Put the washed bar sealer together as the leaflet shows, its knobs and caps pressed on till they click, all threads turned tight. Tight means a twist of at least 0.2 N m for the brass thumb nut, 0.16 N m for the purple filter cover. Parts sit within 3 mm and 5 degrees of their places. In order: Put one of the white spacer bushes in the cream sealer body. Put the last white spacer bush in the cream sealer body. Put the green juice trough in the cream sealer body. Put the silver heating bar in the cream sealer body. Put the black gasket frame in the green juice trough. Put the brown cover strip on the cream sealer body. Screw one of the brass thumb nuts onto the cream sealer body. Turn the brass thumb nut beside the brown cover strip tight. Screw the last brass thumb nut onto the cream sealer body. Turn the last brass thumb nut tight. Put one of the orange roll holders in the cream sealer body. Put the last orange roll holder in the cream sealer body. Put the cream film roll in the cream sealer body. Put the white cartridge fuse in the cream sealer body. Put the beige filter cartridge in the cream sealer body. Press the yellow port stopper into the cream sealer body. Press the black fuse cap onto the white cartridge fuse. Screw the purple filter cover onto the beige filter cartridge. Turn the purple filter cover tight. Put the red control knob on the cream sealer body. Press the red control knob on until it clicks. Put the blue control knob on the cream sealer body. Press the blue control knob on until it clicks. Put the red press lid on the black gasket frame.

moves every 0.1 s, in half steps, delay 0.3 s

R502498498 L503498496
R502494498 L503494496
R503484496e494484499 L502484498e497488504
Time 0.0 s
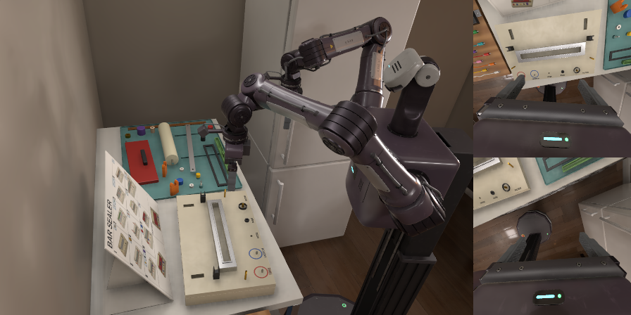C535 R554661541500600500501500600110e626587570 L507668462500600500501500600110e564592410

R503470496e494468501 L502470498e497472504
R505458497e494458499 L504458499e499460504
R505448497e497454493 L505450497e501458506
R502448498e497454493 L503450496e501460506
R502456498e495458497 L503456496e499462506
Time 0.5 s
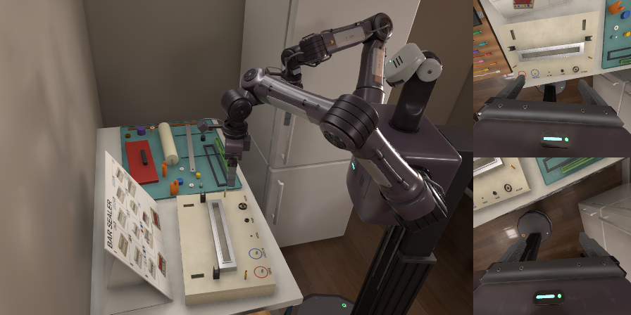C535 R553656541500600500501500600110e626584569 L507663462500600500501500600110e564589410

R500460498e494460499 L502462498e497464504
R500462498e494460499 L502462498e497464504
R503462496e494460499 L502462498e497464504
R505460497e494460499 L503460496e497462504
R505458497e494458499 L503460496e497462504
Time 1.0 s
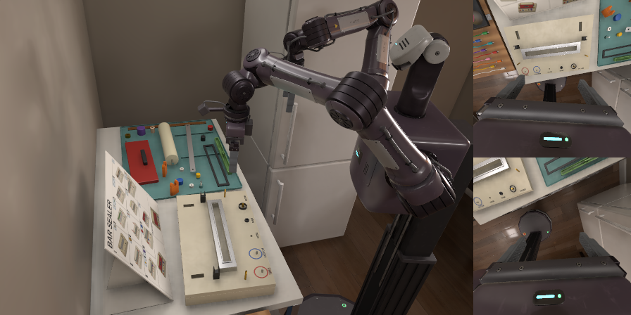C535 R553643541500600500501500600110e626572569 L507650462500600500501500600110e564577410

R503458496e494458499 L503458496e497462504
R502464498e493460503 L503464496e495464503
R502476498e491468506 L502476498e494470501
hold
hold
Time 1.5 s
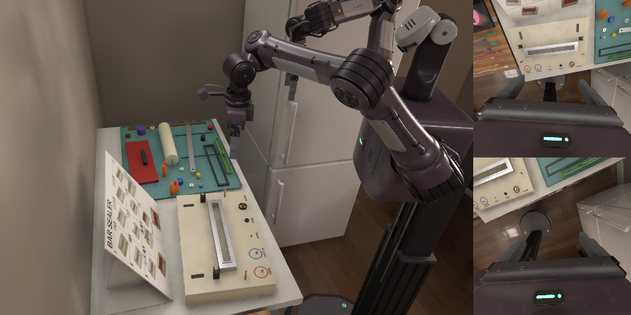C535 R554632541500600500501500600110e626561569 L507639462500600500501500600110e564566410

hold
hold
hold
B500500502
B500500511
B501500527
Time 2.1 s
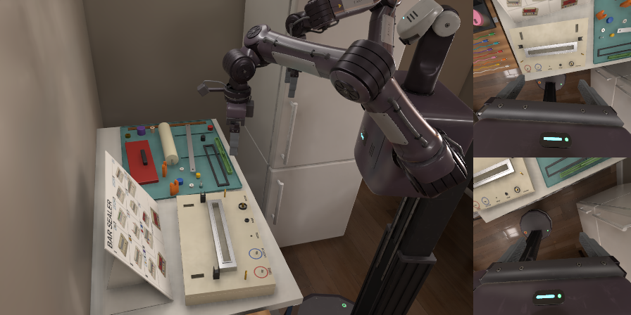C535 R553631541500600500501500600110e626557570 L507638462500600500501500600110e564562410

B502500543
B502500555
B502501563
B502501564
B502501558
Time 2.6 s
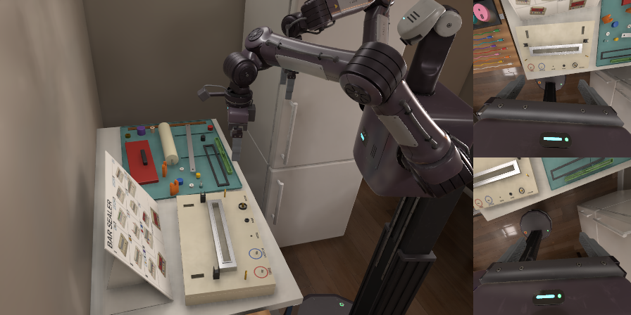C535 R548631535500600499494501600110e617557569 L508637453500600500494500600110e568562404

B502500548
B501500534
B500500517
B499497507
B497491511
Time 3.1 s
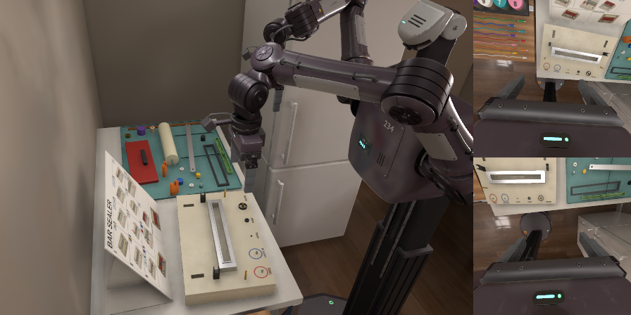C535 R534630512500600500471500596110e594557562 L513637423500600500471500596110e582562390

B494483523
B492475535
B490467546
L503498505 B487461555
B486456562
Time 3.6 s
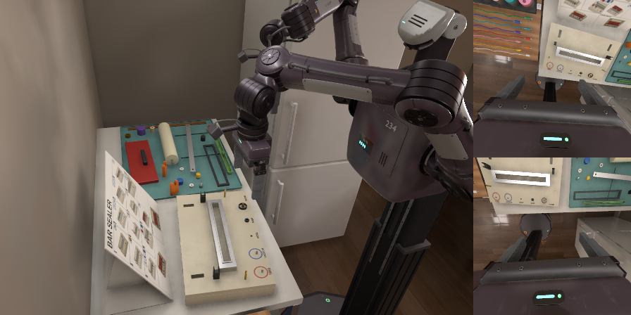C535 R531630509500600500465500594110e587557563 L516638419500600500465500594110e587562391

B485452567
B484448572
B484446575
B484445577
B484446576
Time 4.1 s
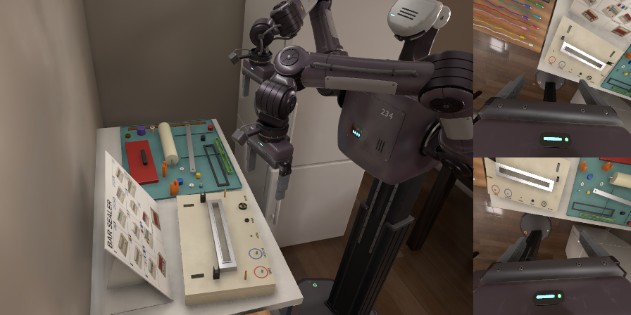C535 R522630510500600500446500584110e566557574 L527637419500600500446500584110e603562406

R502498498 B485448573
B486451569
B486455563
B487460556
B489467547
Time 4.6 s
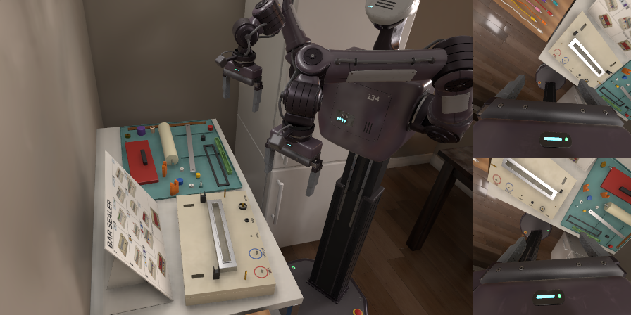C535 R510631507500600500424500565110e534557580 L541637421500600500424500565110e617562431

B491474538
B493481527
B496489516
hold
hold
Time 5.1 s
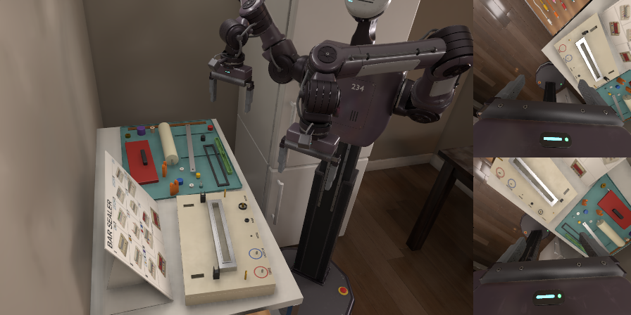C535 R503630503500600500413500549110e512557579 L550637425500600500413500549110e624562450

hold
hold
hold
hold
hold
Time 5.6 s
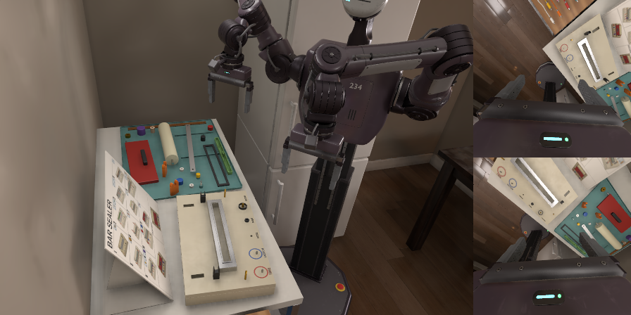C535 R503630501500600500411500546110e509557579 L553638425500600500411500546110e625562452

hold
hold
hold
R493510525500504500500 L524500493493520505500
R477524553500510500500 L544502486484540509500
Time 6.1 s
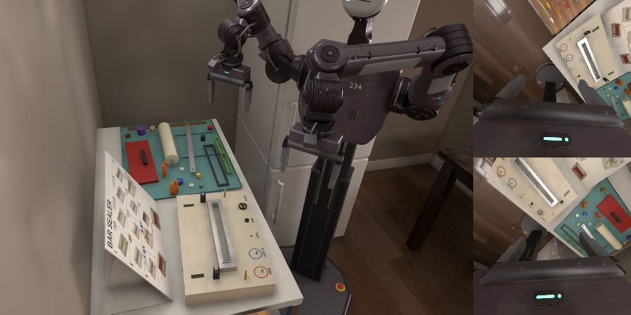C535 R502630502500600500411500546110e509557579 L552637426500600500411500546110e624562453

R469532573500514500500e514522554 L552500486483546515500
R465536585500518502500e525522560 L554500486485546515500
R462536588500518502500e520532561 L554502484485548515500
R458540587500518500500e520534555 L550502484486548518500
R456542587502518500500 L548502483488548520500
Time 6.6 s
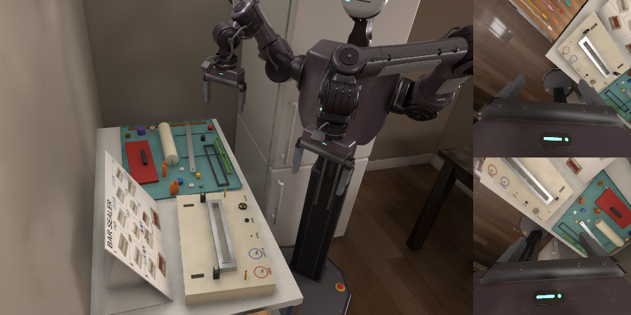C535 R497635511501600500414501551110e509561587 L559638422493599492424500565110e638560450

R456540587502518502500 L548504485490548520500
R458540589502518502500 L549502488492546521500e598550489
R457540591502518502500 L551502490494546521500e593558492
R458538589502520502500 L551502490496548522500e587568495
R458538589502520502500 L551500492498548520500e576568499
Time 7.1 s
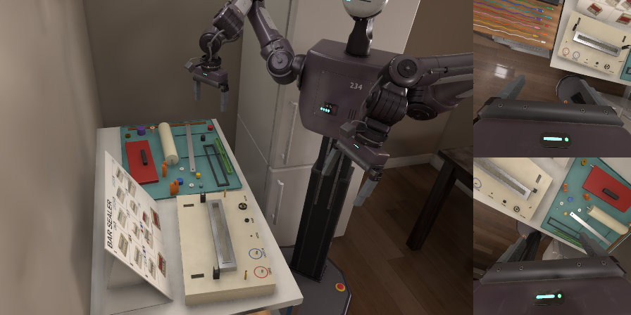C535 R485647535501600499424501565110e517571604 L572639418470595488462500592110e666565447

R456540589502518502500 L551502492500548520500e563562502
R454540589502518502500e510512512 L549502491502548521500e552558504
R459536584502516500500e504514511 L550502494504548521500
R463530572502514500500 L550498496504546521500e522536502
R472522556502512502500 L542498496505538517500e509524496
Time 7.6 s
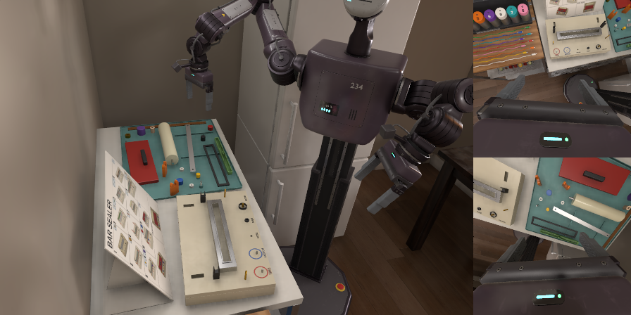C535 R474658559501600499437501578110e526574611 L586639415449586504507500600110e690583447

R484514538502508502500 L531500498504528511500e497510493
R489506522 L523500498503518507500
R495504513 L514500501503512505500
R498502508500502500500 L508498502
hold
